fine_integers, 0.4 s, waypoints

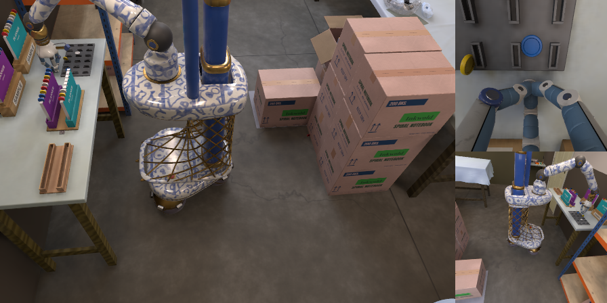R 563 -191 782, -1 0 -100, 50 87 -1, 0, tips 0 -5 146, 4 3 146, -6 3 146. Base. Camera -14 1177 1915, -12 -58 -80, -99 13 6
56257,-19082,78163,-8025,-30261,113,0,0,-533,14596,396,329,14622,-568,284,14597,0,0,0

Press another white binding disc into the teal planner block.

57058,-19084,77937,-8020,-30262,113,4967,0,2456,12204,-3313,-1858,10677,3066,-1745,10758,9,-3,-2
